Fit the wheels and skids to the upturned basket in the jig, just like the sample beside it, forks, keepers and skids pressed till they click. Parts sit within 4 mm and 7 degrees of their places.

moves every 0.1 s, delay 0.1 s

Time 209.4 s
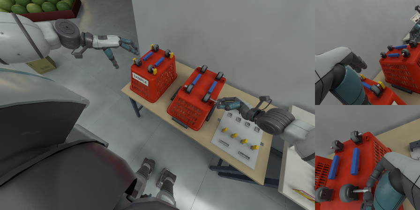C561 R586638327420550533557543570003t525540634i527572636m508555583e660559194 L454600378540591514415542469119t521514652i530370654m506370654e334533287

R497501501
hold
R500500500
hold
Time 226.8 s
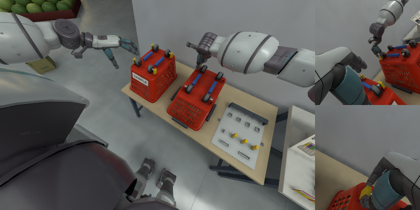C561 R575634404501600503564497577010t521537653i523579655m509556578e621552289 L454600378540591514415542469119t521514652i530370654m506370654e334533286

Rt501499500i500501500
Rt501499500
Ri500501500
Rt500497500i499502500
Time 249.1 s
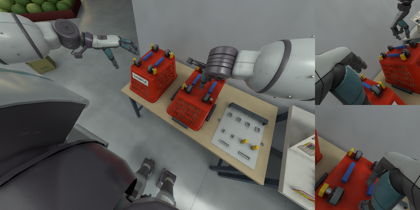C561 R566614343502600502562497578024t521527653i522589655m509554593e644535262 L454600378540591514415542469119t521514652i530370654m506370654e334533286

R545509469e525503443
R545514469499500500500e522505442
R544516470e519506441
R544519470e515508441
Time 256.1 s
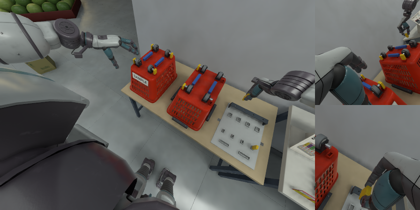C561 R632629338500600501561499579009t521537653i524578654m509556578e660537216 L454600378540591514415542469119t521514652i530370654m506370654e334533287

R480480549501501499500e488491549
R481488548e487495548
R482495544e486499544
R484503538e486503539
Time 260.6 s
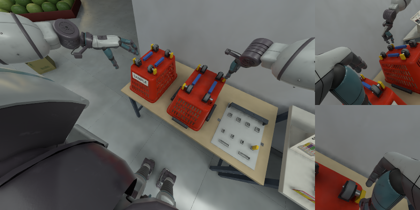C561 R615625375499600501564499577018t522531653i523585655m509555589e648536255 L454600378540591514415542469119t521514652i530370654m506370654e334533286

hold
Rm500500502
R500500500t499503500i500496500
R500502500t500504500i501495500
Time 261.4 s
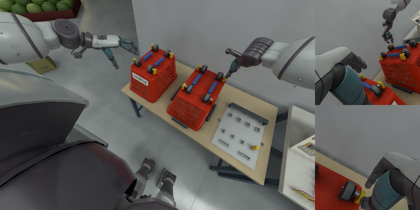C561 R615626375499600501564500577011t522536653i524579655m509555592e648536255 L454600378540591514415542469119t521514652i530370654m506370654e334533286

R501503500t500504500i500495500
R501502500t500504500i501495500
R501503500t500504500i501495500
R500503501t500504500i501495500
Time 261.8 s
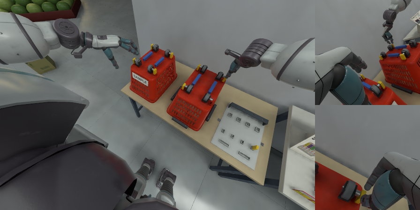C561 R615627375499600501564500577003t522540653i524573655m509555592e648537255 L454600378540591514415542469119t521514652i530370654m506370654e334533286

R500506500t499504500i500495500
R500511500t499504500i500495500
R500512500t500504500
R500513499t500505500i500499500
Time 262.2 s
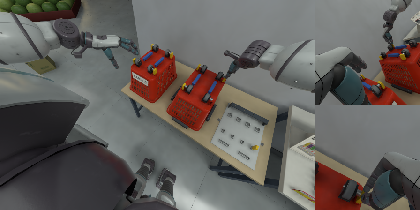C561 R615629376499600501563499577000t521545653i525567656m509555592e648538256 L454600378540591514415542469119t521514652i530370654m506370654e334533286

R501507500t501506500
R502499500t500506500e500496500
R502495501t501505498i502491497e501493499
Rt501507497m500500496
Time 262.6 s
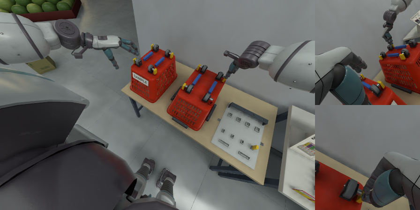C561 R615629376499600501564500577000t521548654i524568656m509555592e648538256 L454601378540591514415542468119t521514652i530370654m506370654e334533287

Rt502516494i503482493
Rt501512496i501488496m500500496
Ri501492497m500500496
R500497500t502508497i501495498m500500498
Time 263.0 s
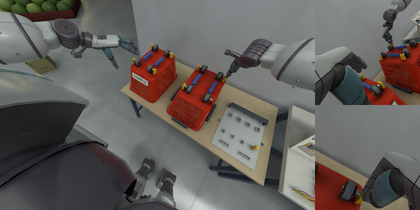C561 R615627375499600501564500577000t521548653i525563655m509555588e648537255 L454600378540591514415542469119t521514652i530370654m506370654e334533286

R501492499t501496499i499509501m500499502
R503487494t501485500i497523501m500500506
R507486485t501481500i497528501m500500506
R512490475i498518498
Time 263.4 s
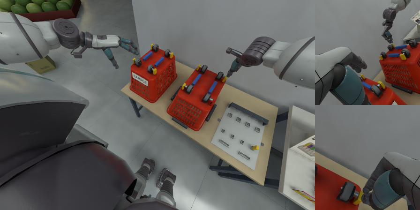C561 R616624374499600501564499577000t521542653i524569656m509554589e649535253 L454600378540591514415542469119t521514652i530370654m506370654e334533286

R518497466i499510499e514495465
R521505459e516498459
R523510455e516502454
R524517453499499501500e515507452
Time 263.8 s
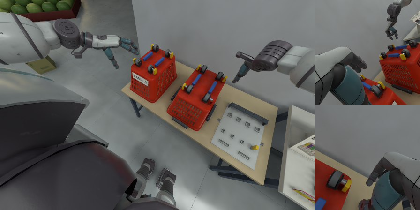C561 R623622362500600502564499577024t522527653i522589655m509554593e655534240 L454600378540591514415542469119t521514652i530370654m506370654e334533286

R524517454e512507451
R524519454499499500500e510508452
R523521455e508509453
R523523455499499500500e506509454
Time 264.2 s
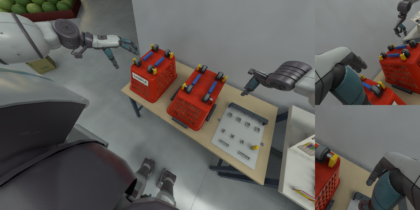C561 R632629342499600501563500578025t522526653i522589655m509554593e660537220 L454600378540591514415542469119t521514652i530370654m506370654e334533286

R523524456e504508453
R522525457500499501500e501509455
R522526457e500508456
R522526457500499500500e498508458
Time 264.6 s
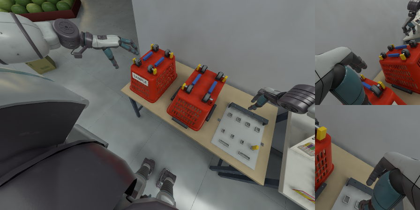C561 R642639323499600501561500579025t522526653i522589655m509554593e661541200 L454600378540591514415542469119t521514652i530370654m506370654e334533286

R522529457e497508460
R522527459
R521531459
R521532459499499500500
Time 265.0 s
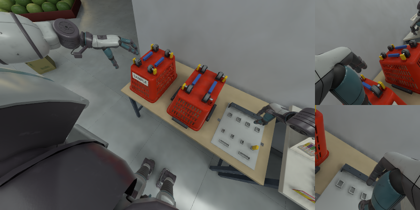C561 R651651306499600501561500580025t522526653i522589655m509554593e660544183 L454600378540591514415542469119t521514652i530370654m506370654e334533286

R521532460
R520533462
R518533464
R516532468
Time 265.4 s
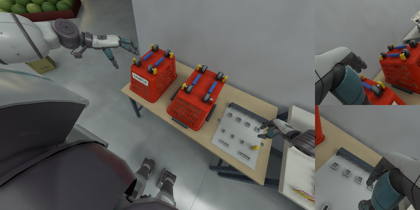C561 R660664289499600500560501580025t522526653i522589655m509554593e658547171 L454600378540591514415542469119t521514652i530370654m506370654e334533286

R514530473500499500500
R511528478
R509524482e500502500
R507519487
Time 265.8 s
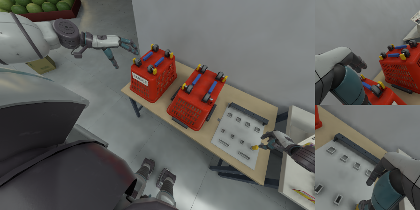C561 R665677277499600500559501581025t522526653i522589655m509554593e656549167 L454600378540591514415542469119t521514652i530370654m506370654e334533286

R505514491
R502510494
R501505497
hold
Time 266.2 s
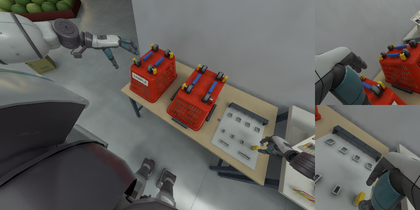C561 R667683272499600500559501581025t522526653i522589655m509554593e656550167 L454600378540591514415542469119t521514652i530370654m506370654e334533286

hold
R500502501
R501506501500501501500
R501510500
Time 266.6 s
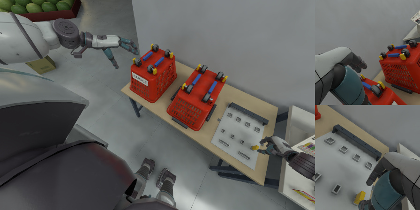C561 R668684272499600500559501581025t522526653i522589655m509554593e656550168 L454600378540591514415542469119t521514652i530370654m506370654e334533286

R500512500
R500514499500501500500
R500514500
R500511500
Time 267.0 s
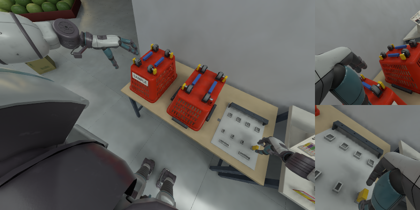C561 R668690272498600500561501580025t522526653i522589655m509554593e657552170 L454600378540591514415542469119t521514652i530370654m506370654e334533286

R500507500
hold
R500502500
hold
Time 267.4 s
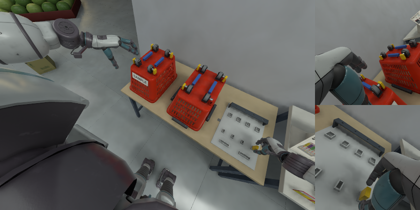C561 R668692272498600500561501580025t522526653i522589655m509554593e657554172 L453600378540591514415542469119t521514652i530370654m506370654e334533286

hold
R500501499500499500500t500503500i500499500
Rt500506500i500496500
R500501499
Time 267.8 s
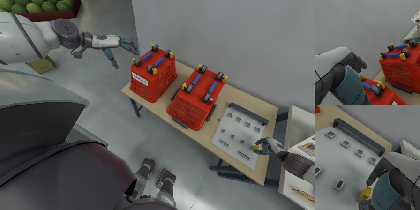C561 R668693272498600500560501580023t522528653i522589655m509554593e657554172 L454600378540591514415542469119t521514652i530370654m506370654e334533286

Rt499504500i500496500
Rt500504500i501496500
Ri501496500
Rt500504500i500496500
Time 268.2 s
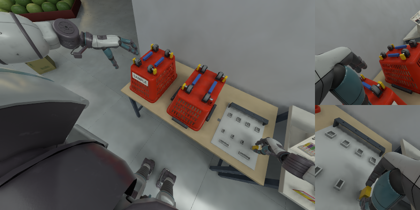C561 R668693272498600500560501580015t521534653i523584655m509554593e657554172 L454600378540591514415542469119t521514652i530370654m506370654e334533286

Rt500504500i500496500
Rt500504500i500496500
Rt500500499i500499500
Rt501505499i501495499m500500499
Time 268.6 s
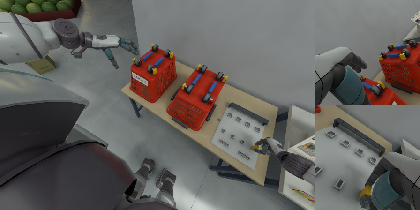C561 R668693272498600500560501580010t522537653i523580655m509554593e657554172 L454600378540591514415542469119t521514652i530370654m506370654e334533286

R500495500t501510497i502490497m500499496
R500488500t501514496i502487496
R498479501m500500496
R495474502i502487497m500500496
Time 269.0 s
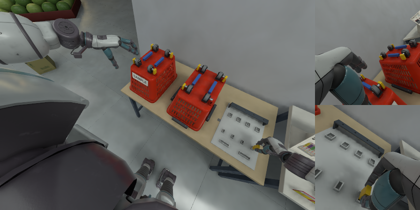C561 R668689272498600500560501580008t522538653i524579654m509554589e657553171 L453600378540591514415542469119t521514652i530370654m506370654e334533286

R489468507t501513497m500500496
R484464511499500499500m500500496
R478460516
R474460519500500500500t502513497m500500496
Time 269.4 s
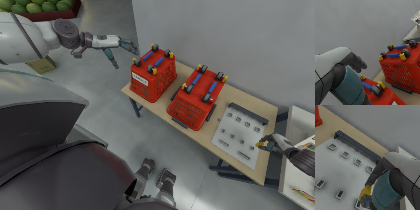C561 R663675276499600500560501580008t521538653i524579655m509554584e656549165 L454600378540591514415542469119t521514652i530370654m506370654e334533286

R471461520
R469461521500501500500i501487496m500501497
R468462521
R467464522
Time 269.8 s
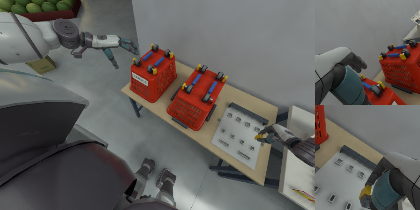C561 R650659284499600500561500579008t521538653i523579655m509555580e656547164 L454600378540591514415542469119t521514652i530370654m506370654e334533286

R466465523500500500500m500501499
R465466524e506495522
R465467524500501500500
R465468525
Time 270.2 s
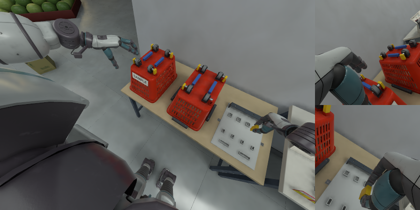C561 R636644294500600501561500579009t521538653i523579655m509556579e657546170 L454600378540591514415542469119t521514652i530370654m506370654e334533286

R463470525
R463470526500500500500e506495540
R461472526e505493546
R460475527500501500500e504494550
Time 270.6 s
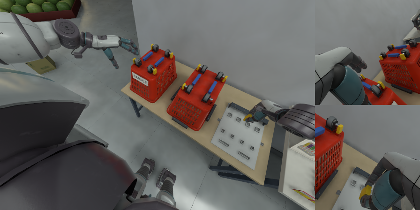C561 R621631304500600501562500579009t521538653i523579655m509556579e660544184 L454600378540591514415542469119t521514652i530370654m506370654e334533286

R459477528e502495553
R459481528e500495556
R459485528500500499500e497496558
R460492527e494498558
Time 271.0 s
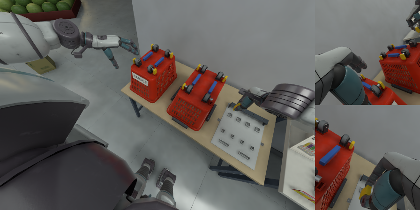C561 R604622315500600501562499578009t521538653i523579655m509556579e661541205 L454600378540591514415542468119t521514652i530370654m506370654e334533286

R463498525e492501552
R468506520e491505545
R476511516e492508535
R482513512501500500500e493508526
